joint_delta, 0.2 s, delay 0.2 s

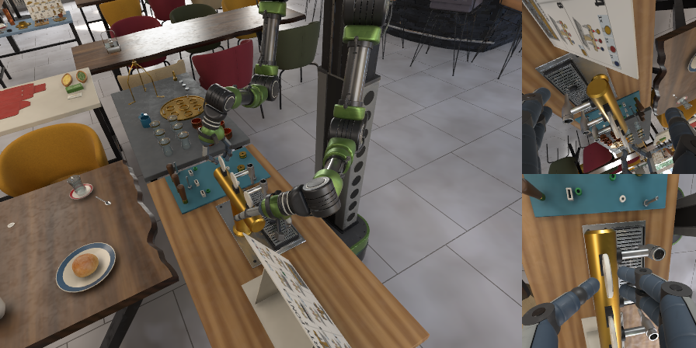R joints -30 17 100 -18 -90 -149, 529 10 278, -13 1 -99, -99 10 13, 20, tips 0 -19 145, 12 18 147, -12 19 147. L joints 34 22 84 65 -91 133, 584 360 293, 7 -54 -84, 83 -44 35, 126, tips 0 75 146, 12 -74 147, -12 -74 147. Torso joints 755. Base. Camera 893 893 1003, -39 -65 -66, -82 57 -8

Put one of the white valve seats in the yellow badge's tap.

R521410618479483506501t500500500i500501500m500500500 L500499502500500501500t500500499i500500500m500499500 B500500500
